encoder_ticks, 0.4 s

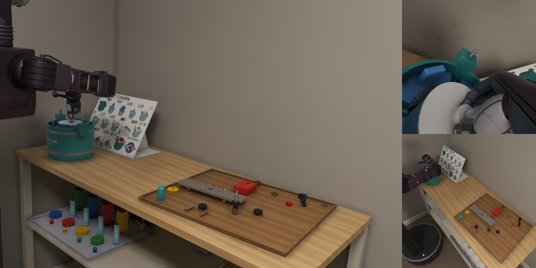R joints 80 -2 -93 79 58 -55 37, 493 214 173, 2 -2 -100, 61 79 0, 22, tips 12 21 105, 19 56 105, 4 55 105, -8 36 47, -18 35 43. Torso joints 739. Base. Camera -677 -1213 547, 83 51 -22, 53 -84 7
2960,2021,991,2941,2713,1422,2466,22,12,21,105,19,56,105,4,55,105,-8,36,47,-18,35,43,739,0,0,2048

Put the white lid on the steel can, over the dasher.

2960,2021,990,2941,2713,1422,2466,40,12,11,104,19,66,105,5,66,105,-8,35,50,-18,34,44,739,0,0,2048
